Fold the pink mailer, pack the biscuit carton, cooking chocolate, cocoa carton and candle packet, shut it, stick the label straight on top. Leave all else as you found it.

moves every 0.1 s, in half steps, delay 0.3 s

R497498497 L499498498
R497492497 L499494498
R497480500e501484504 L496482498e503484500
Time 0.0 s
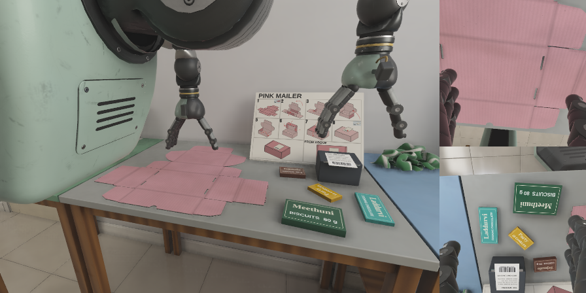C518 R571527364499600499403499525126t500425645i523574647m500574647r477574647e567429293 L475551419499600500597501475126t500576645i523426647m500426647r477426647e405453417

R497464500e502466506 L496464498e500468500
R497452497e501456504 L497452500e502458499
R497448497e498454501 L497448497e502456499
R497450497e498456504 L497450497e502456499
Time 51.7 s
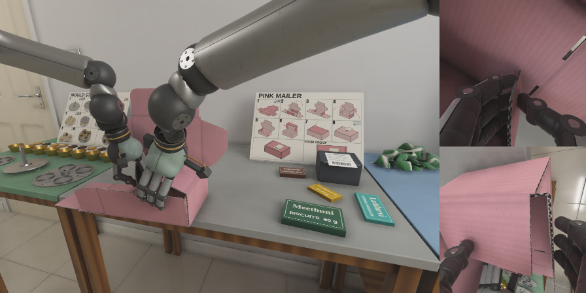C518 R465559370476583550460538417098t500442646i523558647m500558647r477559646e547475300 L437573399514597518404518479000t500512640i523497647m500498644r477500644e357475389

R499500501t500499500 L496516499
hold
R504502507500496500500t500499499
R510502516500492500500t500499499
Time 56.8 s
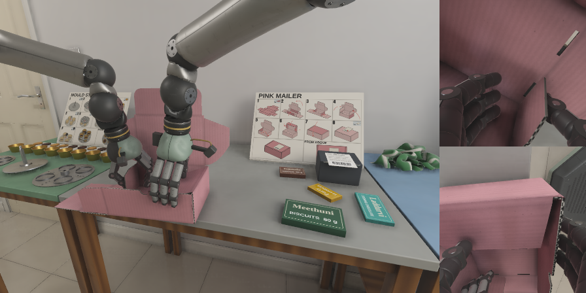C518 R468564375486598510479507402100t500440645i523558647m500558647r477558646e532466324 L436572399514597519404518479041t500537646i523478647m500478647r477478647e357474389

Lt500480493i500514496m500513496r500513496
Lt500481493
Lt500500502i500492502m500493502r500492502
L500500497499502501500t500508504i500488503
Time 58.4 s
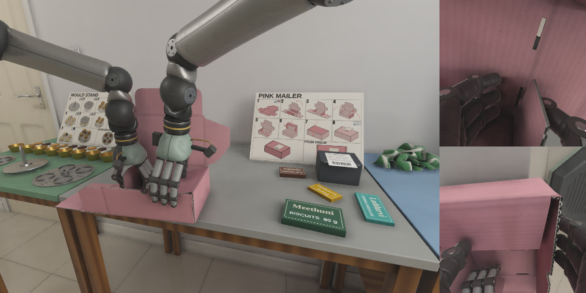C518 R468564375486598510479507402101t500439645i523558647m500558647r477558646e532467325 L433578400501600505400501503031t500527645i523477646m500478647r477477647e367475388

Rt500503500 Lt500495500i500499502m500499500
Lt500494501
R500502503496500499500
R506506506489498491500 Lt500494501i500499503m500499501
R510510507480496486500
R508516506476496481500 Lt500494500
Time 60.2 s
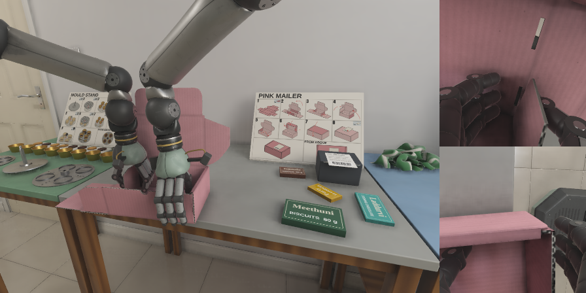C518 R473575369513599490482492402100t500440645i523558647m500558647r477558646e513463340 L433578400501600504400501503030t500525645i523476647m500478646r477477647e367474388

R525490497 Lt500495499i500504502
R520492497
R513492499 Li500505501
R501490501504506499500 Lt500496499
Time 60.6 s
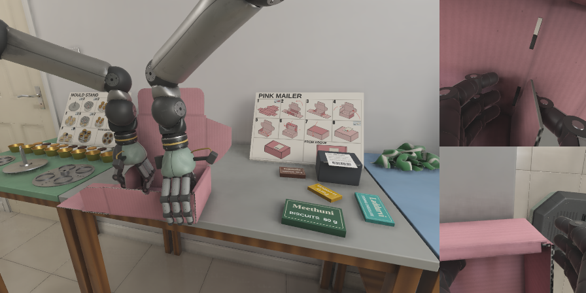C518 R477574368513599489484491402100t500440645i523558647m500558647r477558646e516462338 L433578400502600504400502504028t500523645i523474647m500477646r477477647e367474388

R492482503510506499500 Li500505501
R490464501518502501500 Li500505501
R493448499527500504500 Li500505501
R499446496537498506500t500499500 Li500505501
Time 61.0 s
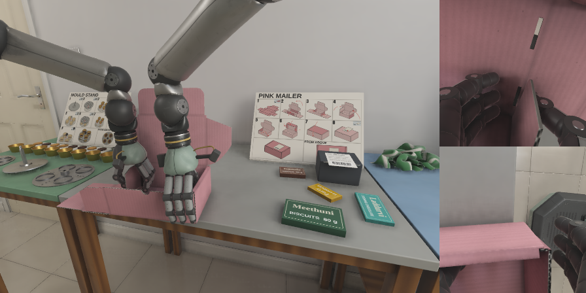C518 R478572368513599490482492402100t500441645i523558647m500558647r477558646e517461337 L434578400502600504400502504029t500523645i523475647m500477646r477477647e366474388

R503452494540498506500
R513468493531498509500e562498441 Lt500496499
R521482493518500510500 Lt500496500i500505501
R516494496507500507500
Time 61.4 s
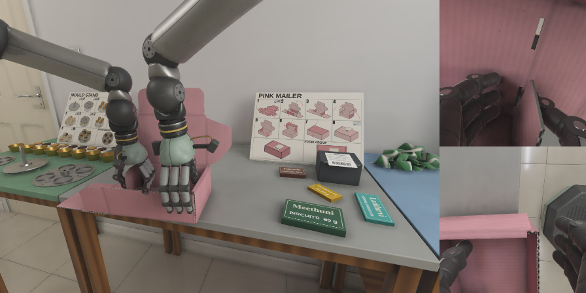C518 R477562367510599513483514402099t500441645i523558647m500558647r477558646e529455329 L434578400502600504400502504029t500524645i523476647m500477646r477477647e367474388

R503498500503500503500 Li500505501
Li500505501
hold
R499500501
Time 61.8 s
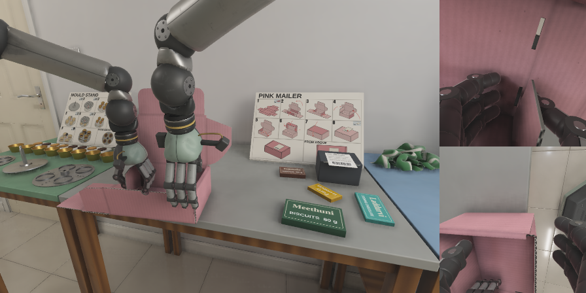C518 R480558366504597525482525405100t500440645i523558647m500558647r477558646e537455320 L434578400502600504400502504030t500525645i523477647m500477646r477477647e367474388

hold
R501500501
R501502501
hold
hold
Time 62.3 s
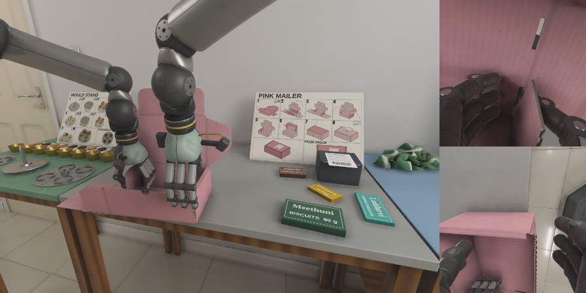C518 R480558366504597525482525405100t500440645i523558647m500558647r477558646e537455320 L434578400502600504400502504030t500525645i523477647m500477646r477477647e367474388

hold
R504510501 Li500506501
R508518500
R507522499
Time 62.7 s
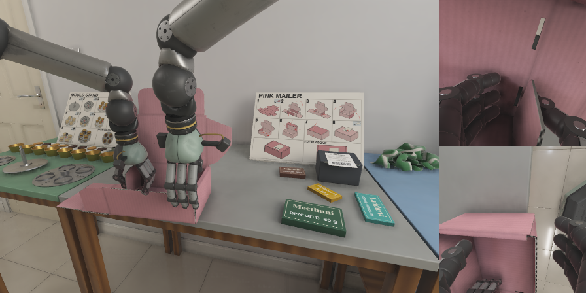C518 R480559366504597525482525405100t500440645i523558647m500558647r477558646e537456320 L434578400502600504400502504030t500525645i523477647m500477646r477477647e367474388

R503522500
R499518501
R497518500t500501500
R499518501
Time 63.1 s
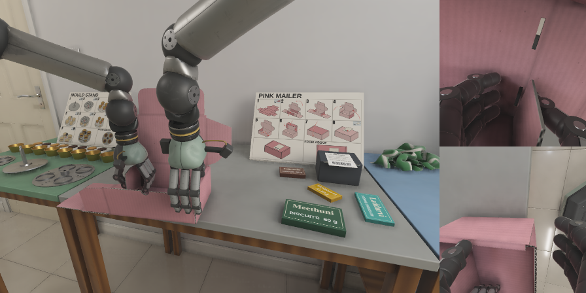C518 R482562366504597525482526405101t500440645i523558647m500558647r477558646e537458319 L434578400502600504400502504030t500525645i523477647m500477646r477477647e367474388

R499518501t500503501
hold
Rt500504502 Li500506500
Rt500505502
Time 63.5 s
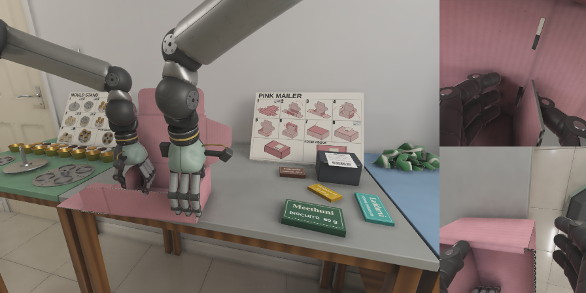C518 R482563366505596528482528406102t500438644i523558647m500558647r477558646e538459319 L434578400502600504400502503030t500525645i523477647m500477646r477477647e367474388

Rt500506502
hold
R500518503t500507502
R500522503
R499526501
R500528500t500507503
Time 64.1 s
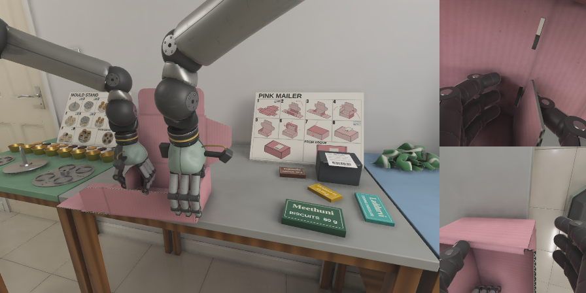C518 R482563366505596529482529406102t500438644i523558647m500558647r477558646e538460318 L434578400502600504400502503030t500525645i523477647m500477646r477477647e367474388

R499528501t500508503
Rt500509503
R500526503t500510503
Rt500511503
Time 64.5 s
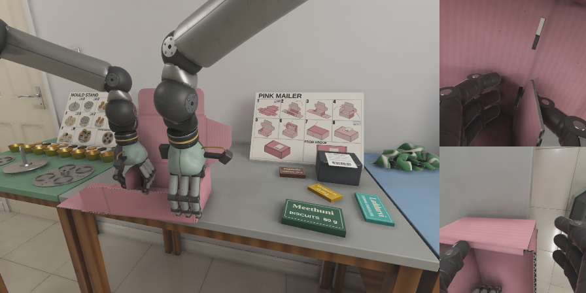C518 R482564366505595531482531407103t500437644i523558647m500558647r477558646e538460318 L434578400502600505400502503030t500525645i523477647m500477646r477477647e367474388

R500522503t500512503
R499504504 Lt500496500
R497484506t500512503
R487480507486498500500t500511503
R480484506487498496500
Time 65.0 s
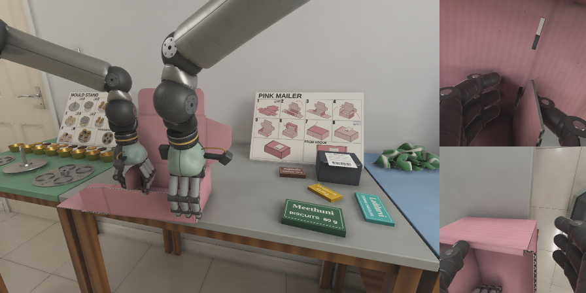C518 R482564366505595531481531407102t500438644i523558647m500558647r477558646e538460318 L434578400502600505400502503030t500525645i523477647m500477646r477477647e367474388

R476498507484500493500t500502500 Li500506500
R476514510480500491500t500494498
R482532510472502491500t500492498
R487544510466502491500
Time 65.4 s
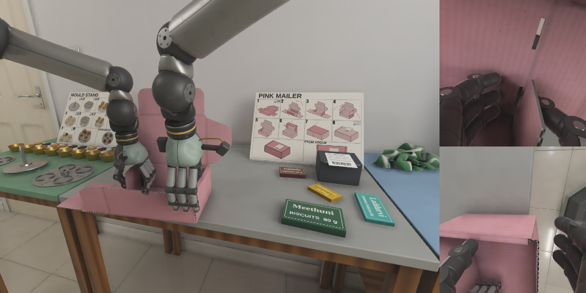C518 R480561367506597525483525405092t500448647i523558647m500558647r477558646e535457322 L434578400502600504400501503030t500525645i523477647m500477646r477477647e367474388

R493550507466504494500t500495499e436524549
R496546504469504497500
R500536503479502498500
R506524500490502501500 Li500507500
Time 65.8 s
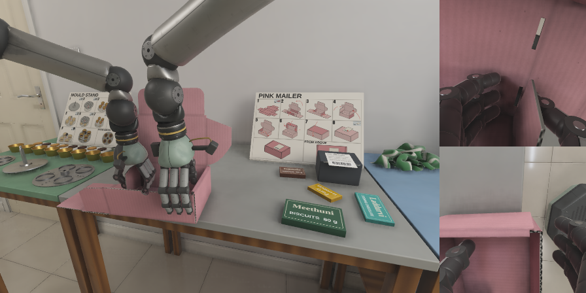C518 R476568369512599502483504402098t500442646i523558647m500558647r477558646e520461336 L434578400502600504400501503030t500525645i523477647m500477646r477477647e367474388

R511510497497500500500
R514502497
R513498499
R516496499
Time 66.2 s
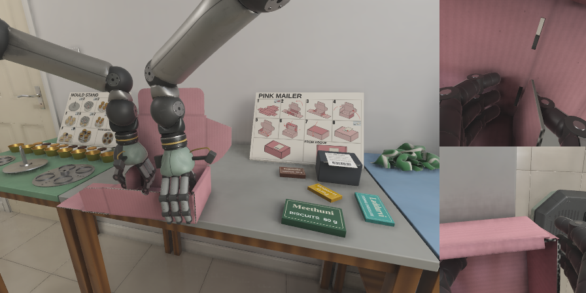C518 R476575369513598488480491402100t500440645i523558647m500558647r477558646e515464339 L434578400502600504400501503030t500524645i523477647m500477646r477477647e367474388

R518496499t500500499
R520496497 Lt500497500
R518496499
R516498499
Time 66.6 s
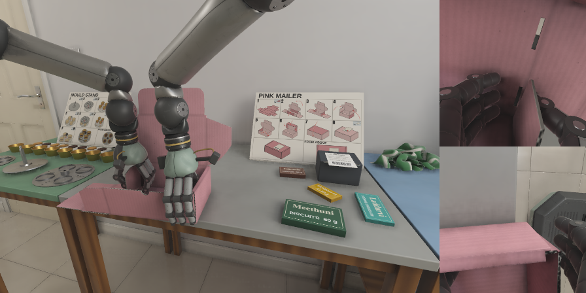C518 R479574368513598488482491402100t500440645i523558647m500558647r477558646e517464338 L434578400502600504400502503029t500524645i523476647m500477646r477477647e367474388

R514502500
R514506500
R514510500 Lt500498500
R514512497
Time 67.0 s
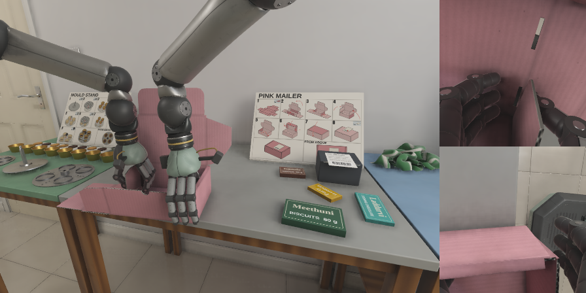C518 R480574368512599488483490402100t500440645i523558647m500558647r477558646e518464337 L434578400502600504400502503029t500524645i523476647m500477646r477477647e367474388

R514510497 Li500508500
Rt500499501 Li500508499
Lt500499500
hold
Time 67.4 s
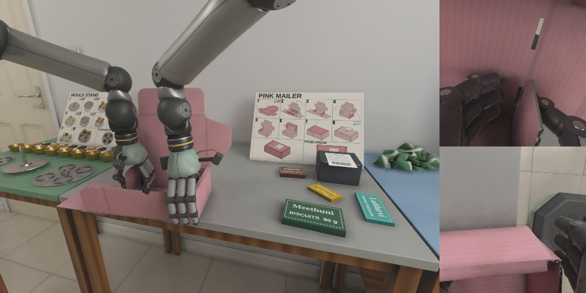C518 R480575368513599490484492402099t500441644i523558647m500558647r477558646e518464337 L434578400502600504400502503029t500524645i523476647m500477646r477477647e367474388

hold
R516510496
R516514496
R514516494 Li500508500
R513514496 Lt500499501
R506510497
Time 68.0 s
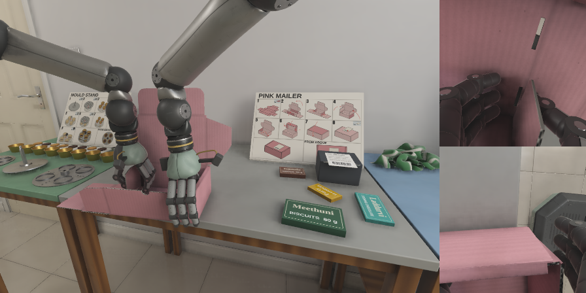C518 R480576368513599490484492402100t500440645i523558647m500558647r477558646e518465337 L434578400502600504400502503030t500524644i523477646m500477646r477477647e367474388

R497504500
R492492500
R487480501500504500500
R490464501510502501500 Lt500498501
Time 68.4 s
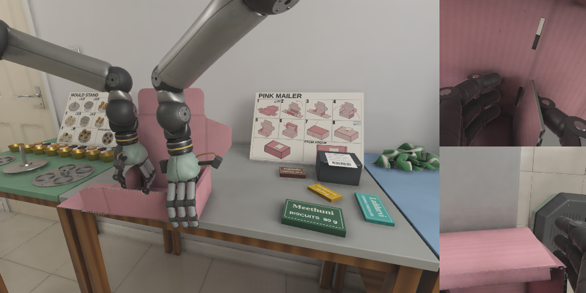C518 R479577368513599490483492402101t500439645i523558647m500558647r477558646e517466337 L434578400502600504400502503030t500525645i523477646m500477646r477477647e367474388

R494452500518500501500
R499446499523498503500
R501448496527498507500
R506456494532498507500
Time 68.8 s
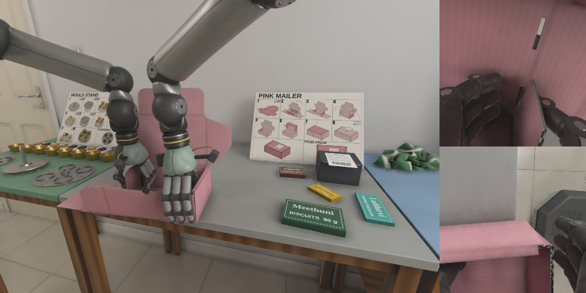C518 R478571368513599494481497402100t500440645i523558647m500558647r477558646e518463337 L434578400501600504400501503030t500525645i523478646m500477646r477477647e367474388

R511468492532498507500e558482448 Li500506500
R514484492524498507500
R517498494513500507500
R510504499
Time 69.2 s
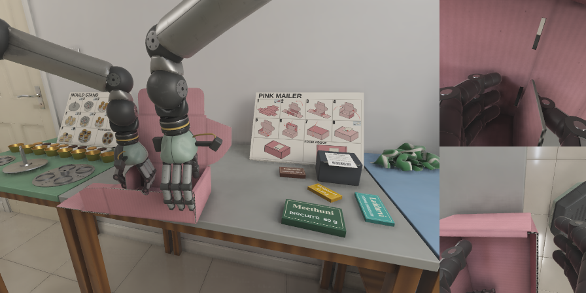C518 R478561368508598516483518403100t500440645i523558647m500558647r477558646e529457328 L434578400501600504400501503030t500525645i523478646m500477646r477477647e367474388

R503502500
hold
hold
hold
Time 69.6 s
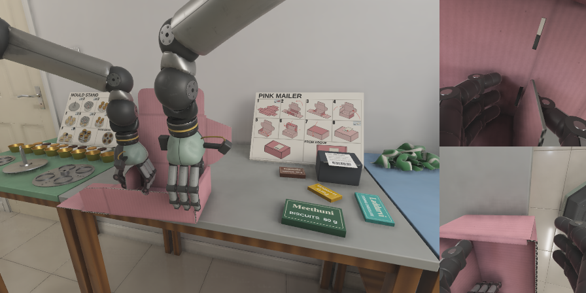C518 R481560367504597525482525405100t500440645i523558647m500558647r477558646e537456320 L434578400501600504400501503030t500525645i523478646m500477646r477477647e367474388

R500506500 Li500505501
R500512500
R500516500
R500516503
R499516501
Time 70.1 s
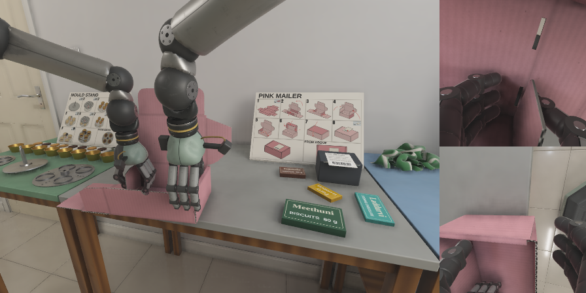C518 R481560367504597525482525405100t500440645i523558647m500558647r477558646e537457320 L434578400501600504400501503030t500525645i523478646m500477646r477477647e367474388

R500518500t500501500
R500518500
R500518500 Lt500498501
Rt500504501 Li500504501
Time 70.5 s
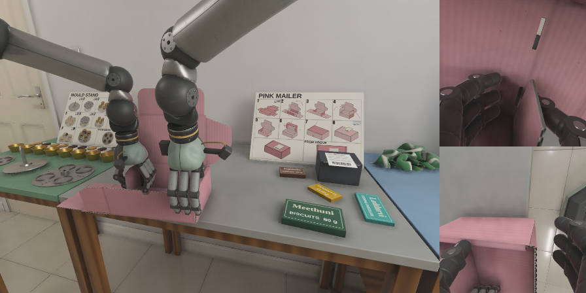C518 R481563366505596526482527405102t500438645i523558647m500558647r477558646e537459320 L434578400502600504400502503030t500525645i523478647m500477646r477477647e367474388

Li500504501
Rt500505502 Li500504500
Rt500506502
R501514501
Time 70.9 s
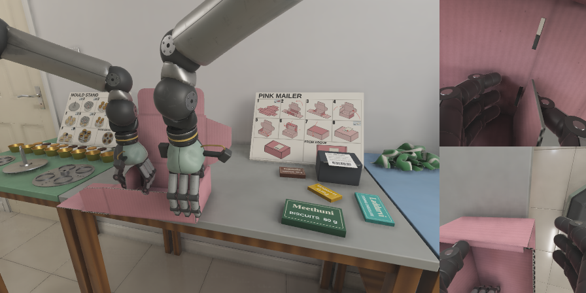C518 R481564366505596528482528406103t500437644i523558647m500558647r477558646e537459319 L434578400502600504400502503030t500525645i523477647m500477646r477477647e367474388

Rt500507502
R501512501t500507502 Lt500499500
R503500500t500507502
R503486500t500508502
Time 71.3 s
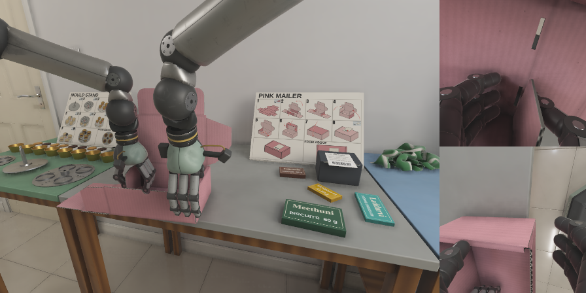C518 R481564367505596528482529406102t500438644i523558647m500558647r477558646e537460319 L434578400501600505400501503029t500524645i523477647m500477646r477477647e367474388

R499478501
R484476501494500506500t500504501
R455488500491498517500t500498500
R435508500487498524500t500496499
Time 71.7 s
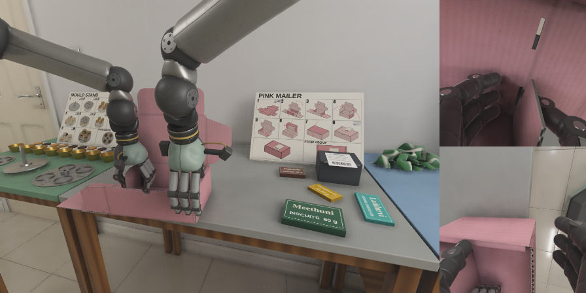C518 R482562367505596526482526405097t500443646i523558647m500558647r477558646e537458319 L434578400501600504400501503030t500525645i523477646m500477646r477477647e367474388

R446540503483498520500t500496499e483530520
R467568507480498514500t500497499e474540525
R483580506482498510500e473544524
R493578504484498504500 Li500504501
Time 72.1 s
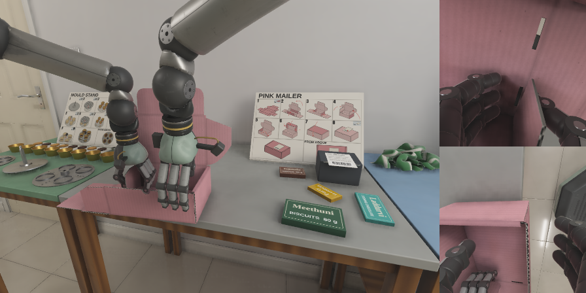C518 R473560366494598520480519404097t500443646i523558647m500558647r477558646e537459320 L434578400501600504400501503030t500525645i523477646m500477646r477477647e367474388

R497556500
R497532500499500501500 Li500503501
R500520497
R500520494
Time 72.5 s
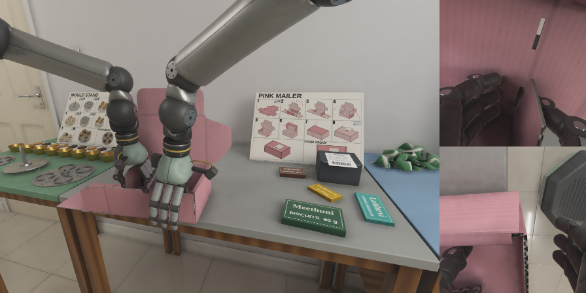C518 R469578367487599506481503402100t500441645i523558647m500558647r477558646e530469326 L434578400501600504400501503030t500525645i523477646m500477646r477477647e367474388

R501524496 Lt500499501
R501524496
Rt500502501
Rt500503502
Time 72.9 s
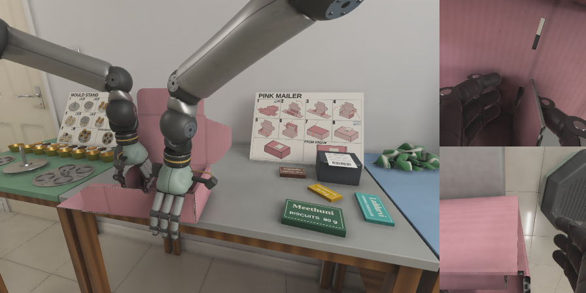C518 R468580366487599509481506402102t500439644i523558647m500558647r477558646e531471325 L434578400502600505400502503030t500525645i523477646m500477646r477477647e367474388

Rt500504502
hold
R503520497487500501500t500505502
hold
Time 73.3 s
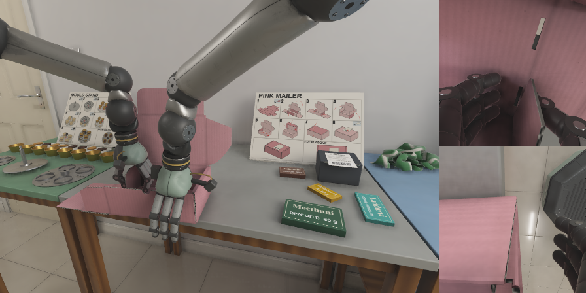C518 R468581366487599511481508402102t500438644i523558647m500558647r477558646e531471324 L434578400502600505400501503030t500524645i523477646m500477646r477477647e367474388

L492528497
Rt500506502 L492518497
L494506494504502499500
Rt500506502 L507488490513510490500t500500501
Rt500506502 L520474483523522480500
L524470482530544479500i500499500
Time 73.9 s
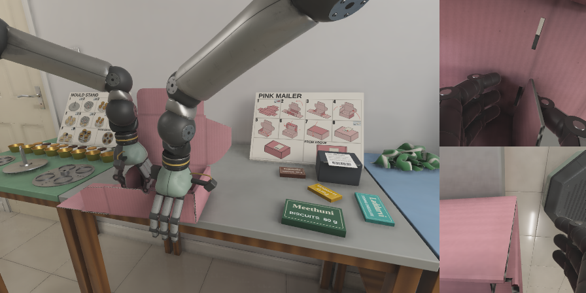C518 R468581366487599511481509402101t500439644i523558647m500558647r477558646e531471324 L434578400502600505400502503029t500524645i523477647m500477646r477477647e366474388

L517478480531562486500
L516486485530574496500t500500499i500497499e482476504
Rt500506502 L517492489528580506500
L518494496525574509500t500499499
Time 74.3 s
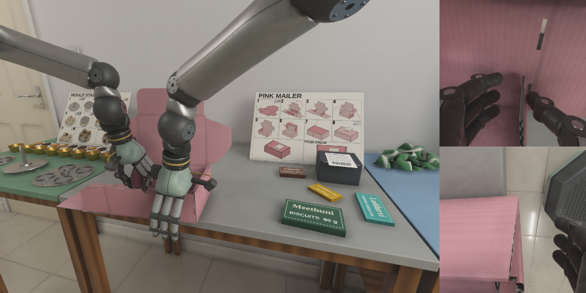C518 R468581367487599511481509402100t500440645i523558647m500558647r477558646e531471324 L437574397515597517403510523030t500525646i523480647m500477646r477477647e359472389

L518496504524564507500t500499499
L518498510520548506500
L515500513514534506500t500499499
L514502520510524504500
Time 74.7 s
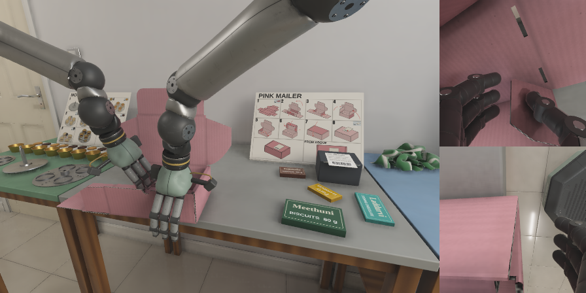C518 R468581367487599511481509402100t500440645i523558647m500558647r477558646e531471324 L441571395527593526436497577030t500525646i523477646m500477646r477477647e358466390

L511502520506516503500e510490501
L506502511
Rt500506502 Lt500501500
Rt500507502 L500502503500500500500
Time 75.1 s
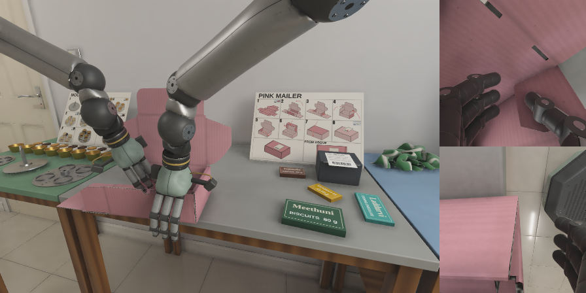C518 R468581367487599511481509402100t500440645i523558647m500558647r477558646e531471324 L445571399530591528456487589029t500524644i523477646m500477646r477477647e360464390

Lt500502501
L496494496500502500500t500505501i500498501m500498501r500497500
L477470474500510503500t500510501i500494500m500494500r500494500
L459442456501518504500t500514500i500491500m500491500r500491499
Rt500507502 L451422456500524503500t500518500i500489500m500489500r500489500
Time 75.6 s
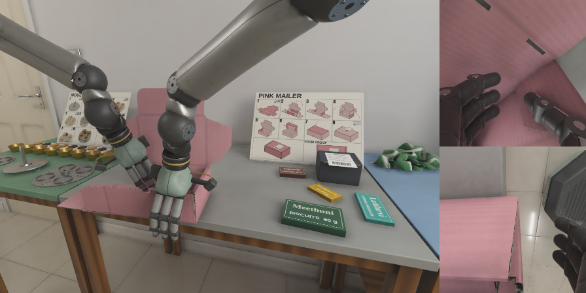C518 R468581367487599511481509402101t500440645i523558647m500558647r477558646e531471324 L445571399530591528458486590028t500523644i523477646m500477646r477477647e360464390

L451424459499528501500t500520499i500488500m500488500r500488500e432442494
L448448447499530501500i500488500m500488500r500488500e435458491
L442476430497530503500t500509500i500488500m500488500r500488500e439480490
Rt500508502 L440492422497528503500t500507501i500488500m500488500r500488500e443490488
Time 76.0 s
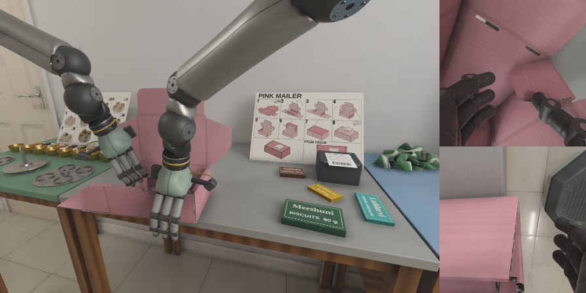C518 R468581367487599511481509402100t500440645i523558647m500558647r477558646e531471324 L437558391533591524472485595052t500537645i523467647m500467647r477467647e348453390

R503522494 L440500419500528503500t500505501i500491500m500491500r500491500
L438504418499528504500
L442510419499528504500t500501500
L451532428499520501500e455542486
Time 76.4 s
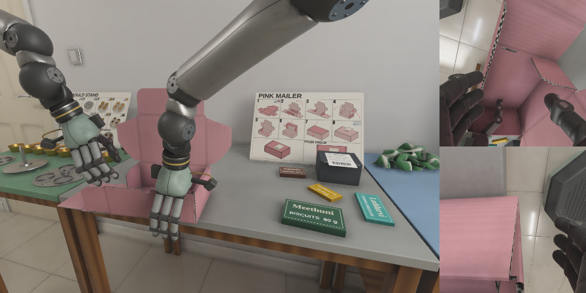C518 R468581367487599511481509402100t500440645i523558647m500558647r477558646e531471324 L426553378535592517491486599076t500549645i523455647m500455647r477455647e338450388

L462556442499512501500e459574484
Rt500507501 L475580466e470580487
L486586494e475574483
Rt500507501 L487554524e469546477
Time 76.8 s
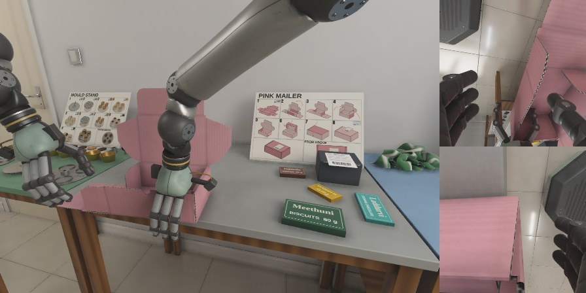C518 R468581367487599511481509402100t500440645i523558647m500558647r477558646e531471324 L413556360536593510510486598084t500552645i523450647m500450647r477450647e327455385

L490516544499502501500e470510484
L503498554497502506500e501486504
L517496557496502507500e530480516
L535496555496502510500
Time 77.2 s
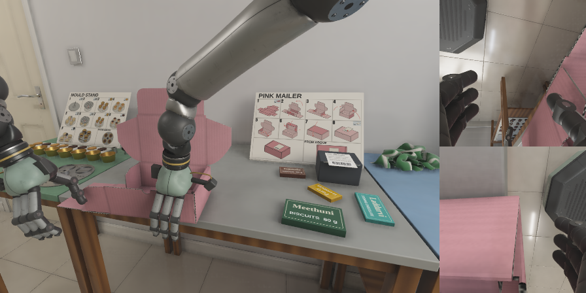C518 R468581367487599511481509402099t500441645i523558647m500558647r477558646e531471324 L409572359536593508513487598084t500552645i523450647m500450647r477450647e319469381

L551496548494502511500t500502500
L566496533493502513500
L573496517493502513500
Rt500506502 L569494496493502513500t500502500
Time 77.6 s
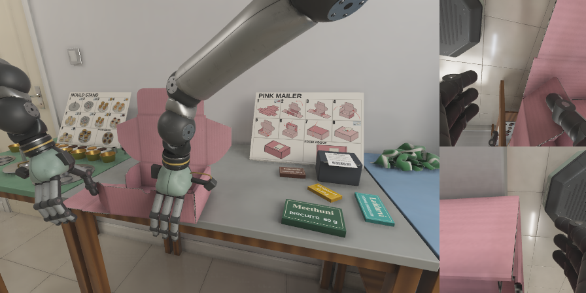C518 R468581367487599511481509402100t500441645i523558647m500558647r477558646e531471324 L413571371530595504516491598083t500551645i523450647m500450647r477450647e329466385

L562494478493502513500
L548496466494502511500
L536496459494502508500t500502499e566498502
R501522493 L524496456499502507500e554498500
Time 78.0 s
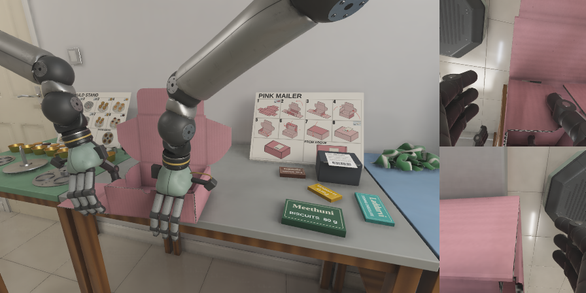C518 R468581367487599511481509402100t500441645i523558647m500558647r477558646e531471324 L428570373521598498518498598084t500552645i523450647m500450647r477450647e351465390

L513498462500502506500e542502497
L506500477t500499500e521500499
Lt500498500
L499500499500500500500
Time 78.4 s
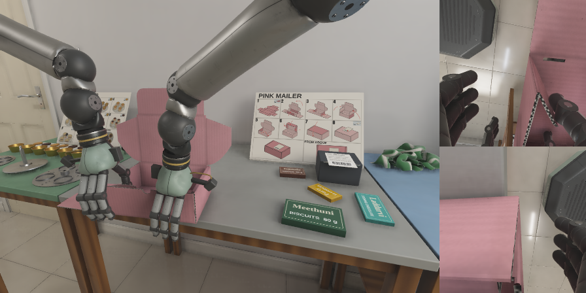C518 R468581367487599511481509402100t500440645i523558647m500558647r477558646e531471324 L435569364514599496519501598087t500555644i523450647m500450647r477450647e363465390

Lt500497501
hold
Lt500497501
Lt500497500
